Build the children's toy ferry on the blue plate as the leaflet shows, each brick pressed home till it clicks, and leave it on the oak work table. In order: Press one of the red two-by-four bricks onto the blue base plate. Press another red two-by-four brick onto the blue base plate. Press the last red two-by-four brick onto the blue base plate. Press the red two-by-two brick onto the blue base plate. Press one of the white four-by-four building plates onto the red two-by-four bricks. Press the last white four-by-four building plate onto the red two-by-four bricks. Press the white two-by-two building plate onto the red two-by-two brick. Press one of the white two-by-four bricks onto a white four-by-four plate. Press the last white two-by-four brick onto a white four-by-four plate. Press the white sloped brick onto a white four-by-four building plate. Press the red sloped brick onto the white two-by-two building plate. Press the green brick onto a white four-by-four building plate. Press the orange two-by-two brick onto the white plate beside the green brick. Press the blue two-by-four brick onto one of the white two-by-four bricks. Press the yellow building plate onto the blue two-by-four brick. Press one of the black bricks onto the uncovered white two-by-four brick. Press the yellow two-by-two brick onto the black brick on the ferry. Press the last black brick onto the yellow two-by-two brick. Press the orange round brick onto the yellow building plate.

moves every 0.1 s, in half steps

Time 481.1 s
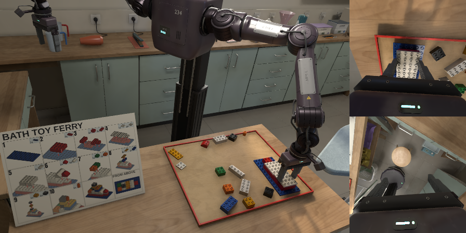C535 R369607519500600500420500560110e405521584 L623683421500600500405500469057e617564478

L500532504
L500538504
hold
L500538504
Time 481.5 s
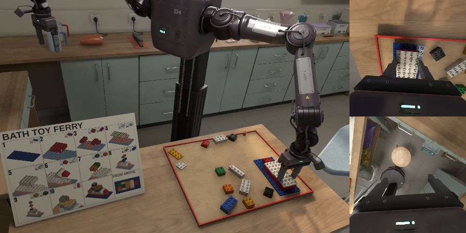C535 R368608520501600500420501560110e405521584 L623683421500600498405500469057e617565477

hold
hold
L500518504
L500500504
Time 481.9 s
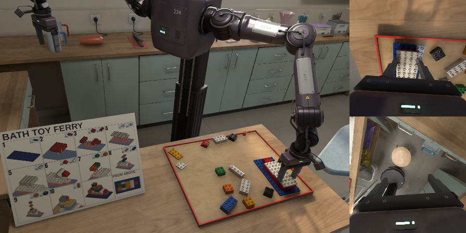C535 R369608519500600500420500560110e405521584 L623683421500600499405500469057e617564477

L500494502
L500490500
hold
hold
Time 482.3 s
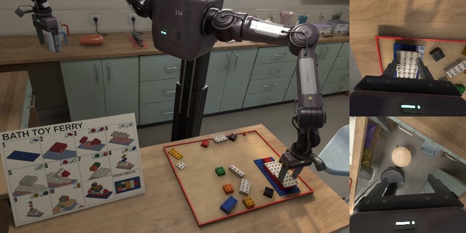C535 R369607518500600500420500560110e405521584 L623683420500600500405500469057e618564478

hold
hold
hold
hold
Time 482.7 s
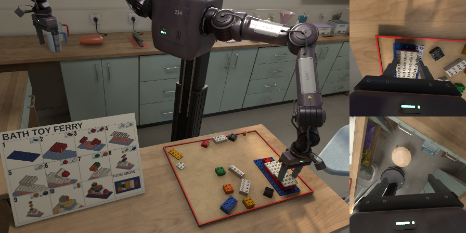C535 R369607519500600500420500560110e405521584 L623682421500600500405500469057e618564478

L500500502
L500502502
L500502506
L499502508
